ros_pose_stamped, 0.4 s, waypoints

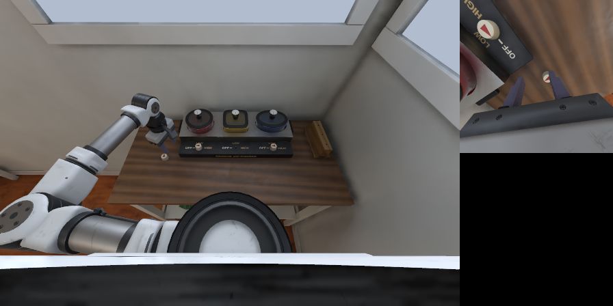R 640 268 894, 0 -1 -100, -93 37 0, 49. Base. Head 0 57. Camera 240 0 1453, 54 0 -84, 0 -100 0
pose: {position: {x: 0.6404, y: 0.2677, z: 0.8937}, orientation: {x: 0.561, y: -0.828, z: 0.003, w: 0.001}}
gripper: {position: 0.0489}
base: {forward: 0.0000, left: 0.0000, turn_left: 0.000}
head: {pan: 0.001, tilt: 0.996}

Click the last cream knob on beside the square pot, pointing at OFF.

pose: {position: {x: 0.6329, y: 0.3089, z: 0.8790}, orientation: {x: 0.347, y: -0.938, z: 0.000, w: 0.000}}
gripper: {position: 0.0519}
